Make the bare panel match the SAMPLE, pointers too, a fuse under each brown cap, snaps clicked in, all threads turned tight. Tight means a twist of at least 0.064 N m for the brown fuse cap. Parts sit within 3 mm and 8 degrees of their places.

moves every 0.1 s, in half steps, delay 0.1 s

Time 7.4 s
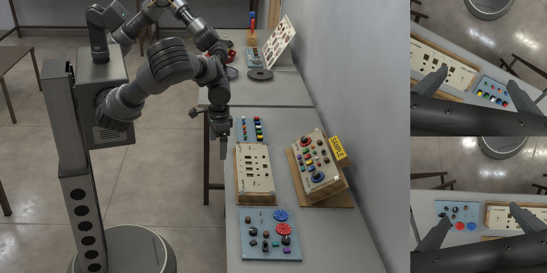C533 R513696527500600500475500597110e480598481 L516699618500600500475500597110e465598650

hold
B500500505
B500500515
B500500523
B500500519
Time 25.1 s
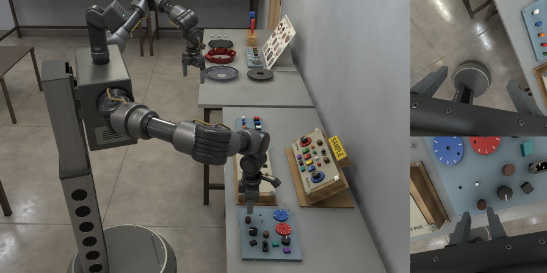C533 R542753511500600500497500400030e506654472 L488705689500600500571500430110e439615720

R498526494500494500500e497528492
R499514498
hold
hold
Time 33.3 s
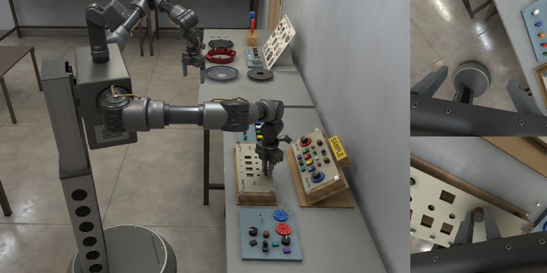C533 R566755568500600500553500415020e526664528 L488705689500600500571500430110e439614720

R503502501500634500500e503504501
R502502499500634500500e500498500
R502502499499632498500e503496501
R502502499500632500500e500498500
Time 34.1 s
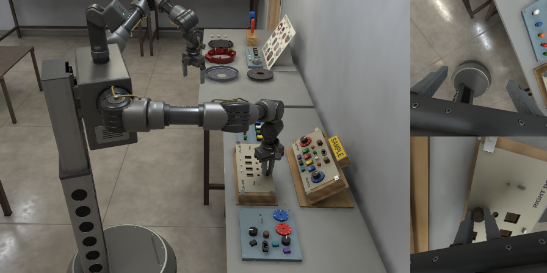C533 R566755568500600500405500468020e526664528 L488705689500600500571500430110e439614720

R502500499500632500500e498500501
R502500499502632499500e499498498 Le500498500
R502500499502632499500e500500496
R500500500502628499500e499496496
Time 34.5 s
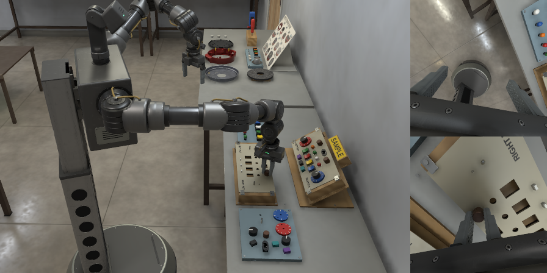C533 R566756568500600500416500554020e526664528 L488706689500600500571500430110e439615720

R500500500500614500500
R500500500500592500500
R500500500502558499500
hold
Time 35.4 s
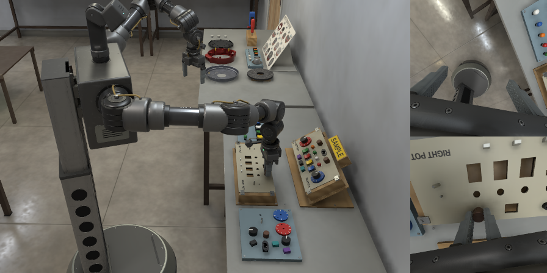C533 R566756568500600500489500599020e526666528 L488706689500600500571500430110e439614720

hold
R500500500500482500500
R500500500500450500500
R500498500500414500500
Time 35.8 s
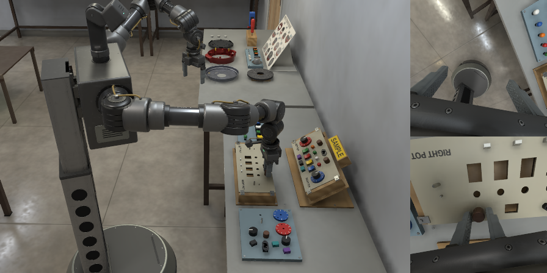C533 R566756568500600500486500599028e526666528 L488705689500600500571500430110e439614720

R500498500500388500500e500470506
R500500500500374500500
R498500501500368500500
R498500501500368500500
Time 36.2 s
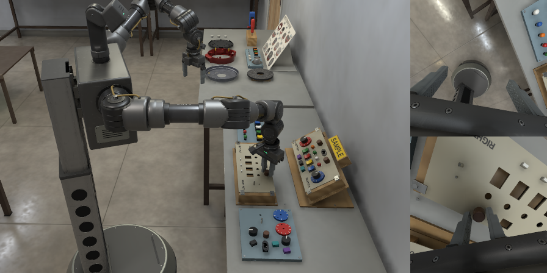C533 R566756568500600500426500567028e526661529 L488706689500600500571500430110e439614720

R500498500500368500500
R499500498499368498500e498482507
R500498500499368498500e500492500
R500500500499368498500e499504498
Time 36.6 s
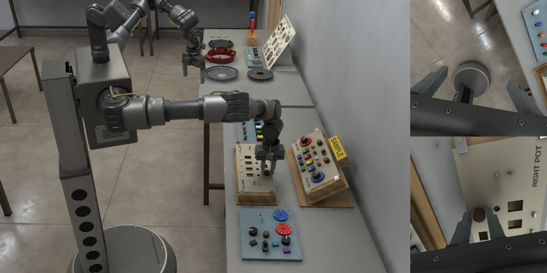C533 R566756568500600500401500484028e526657530 L489705689500600500571500430110e439614720

R499502498498370501500e501506497
R500498500498370501500e502500499
R500498500500368500500
R500500500500368500500e501498497
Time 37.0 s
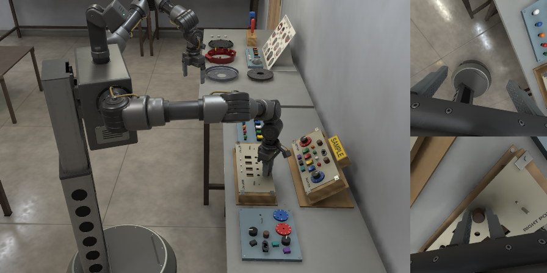C533 R566756568500600500451500413028e526657530 L489705689500600500571500430110e439614720

R500500500500368500500e501504497
R500500500500370500500e500502500
R500500500500368500500e501500497
R500500500499366498500e499500503
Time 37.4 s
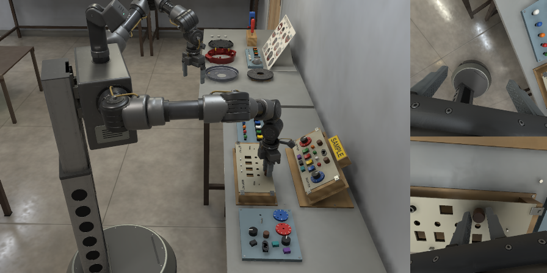C533 R566755568500600500537500407028e526657530 L489705689500600500571500430110e439614720

R500500500499368498500e499500503
R500500500500376500500e501496497
R497502499500392500500e499500498
R500498500500424500487
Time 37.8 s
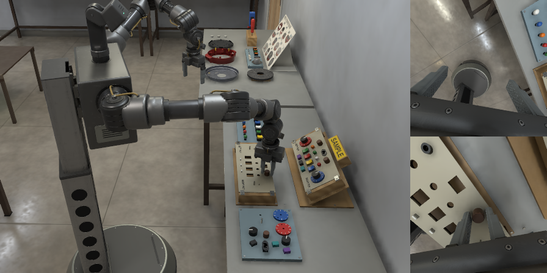C533 R566756568500600500595500470028e526657530 L488706689500600500571500430110e439614720

R500498500500460500500
hold
hold
hold
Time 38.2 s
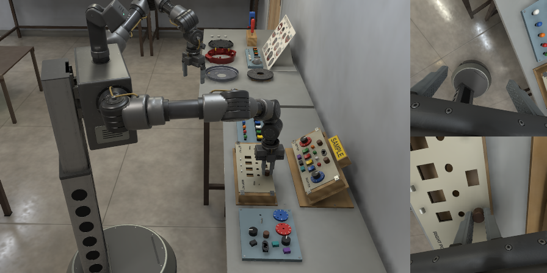C533 R566756568500600500600500505020e526656531 L488705689500600500571500430110e439614720

R502500499500500500492
R502500499500514500500
R502500499500540500500
R502502499500572500500
R502502499500602500500
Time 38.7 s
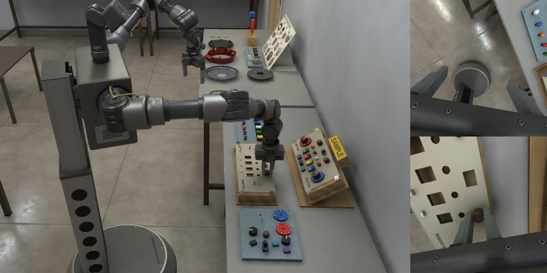C533 R566756568500600500600500493020e526657530 L488705689500600500571500430110e439614720

R502502499500624500500
R502502499500632500500
R500502500500632500500
R500502500502632499500e501516491
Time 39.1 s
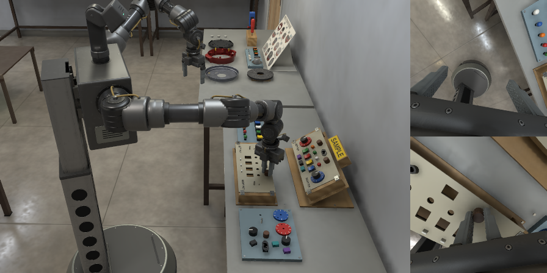C533 R566756568500600500567500426020e526662529 L488705689500600500571500430110e439614720

R500500500502632499500e502506495
R500500500500632500500e501502502
R500500500500630500500e501502502
R500500500502632499500e500500496
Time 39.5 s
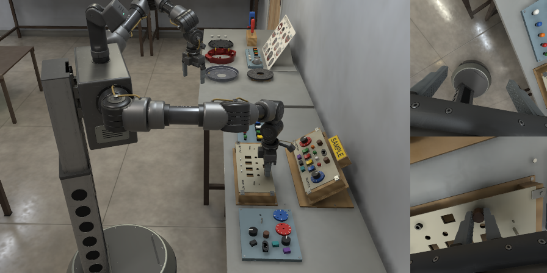C533 R566756568500600500484500401020e526664528 L488706689500600500571500430110e439614720

R500500500502632499500e501498497
R502500499502632499500e501502497
R502500499502632499500e501498497
R502500499502632499500e500500496
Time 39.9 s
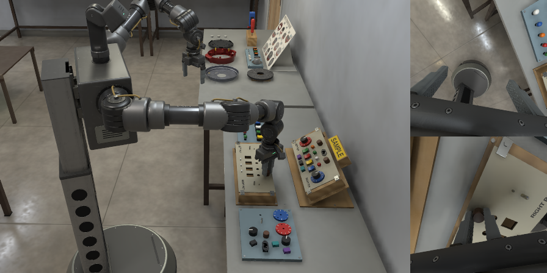C533 R566756568500600500413500451020e526664528 L488705689500600500571500430110e439614720

R502500499502632499500e500500496
R502500499500630500500e500502500
R502500499500630500500e500500500
R502500499499632498500e502502499
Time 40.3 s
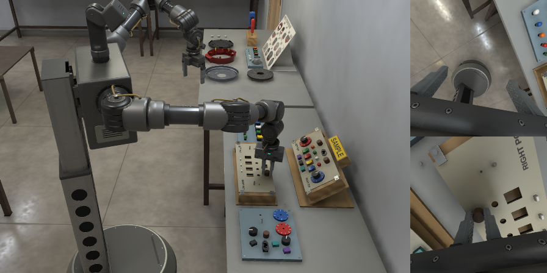C533 R566756568499600500407499538020e526664528 L488705689500600500571500430110e439614720

R502500499499620498500e499500498
R502500499499596498500
R502500499499562498500e497498499
R502500499499532498500
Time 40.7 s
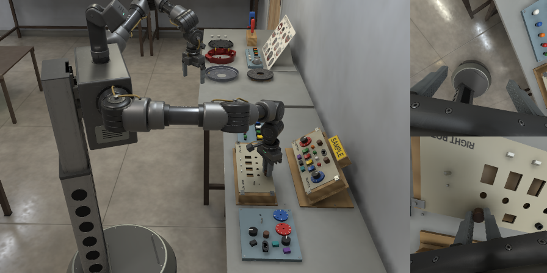C533 R566756568500600500462500593020e526665528 L488705689500600500571500430110e439614720

hold
hold
hold
R502500499500498500510
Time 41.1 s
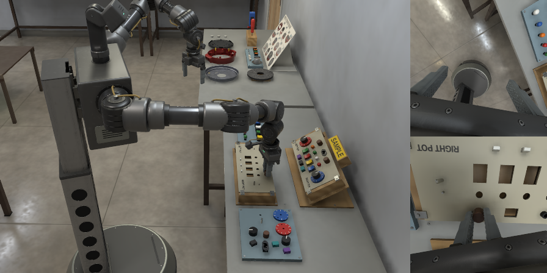C533 R566756568500600500476500597020e526664528 L488705689500600500571500430110e439614720

R502500499500498500508
hold
hold
R498500501499482498500
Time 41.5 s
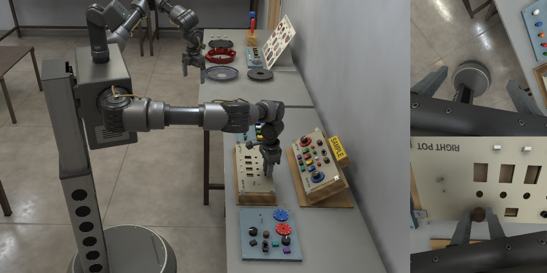C533 R566756568500600500475500597028e526664528 L489706689500600500571500430110e439614720

R498498501499450498500
R500498500500414500500
R500500500500388500500
R500500500500374500500
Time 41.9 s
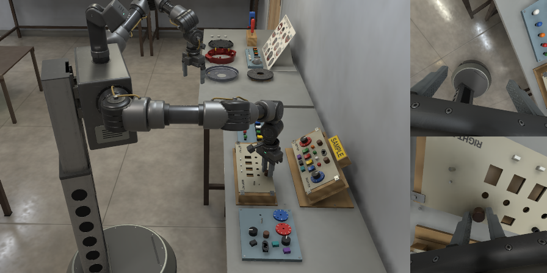C533 R566756568500600500440500580028e526663528 L488705689500600500571500430110e439614720

R498500501498370501500e499470515
R500498500499368498500
R500498500499368498500e500482504
R500498500500370500500e501492502
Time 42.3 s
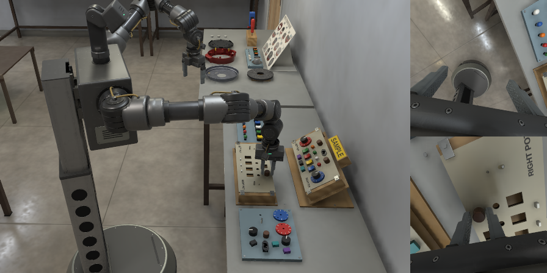C533 R566756568500600500400500503028e526658530 L488706689500600500571500430110e439615720

R500500500498368501500e503500501
R499502498498368501500e501500502
R500502500500370500500e500502500
R500500500500368500500e500500500
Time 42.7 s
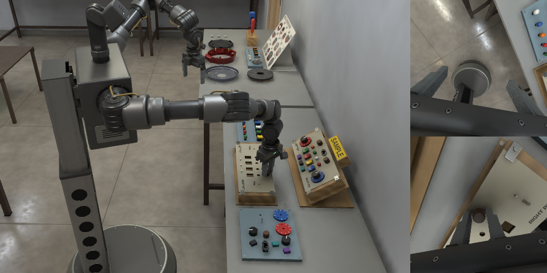C533 R566756568500600500435500424028e526657531 L489706689500600500571500430110e439614720

R500498500499368498500e500500496
R500498500499368498500e500504496
R500500500500368500500e501502497
R500500500500368500500e500496500
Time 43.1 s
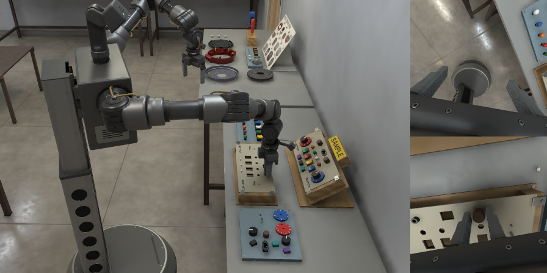C533 R566756568500600500519500402028e526657530 L488705689500600500571500430110e439614720

R500500500500370500500e500498500
R498500501500370500500e500500500
R500500500500368500500e501502497
R499500498499376498500
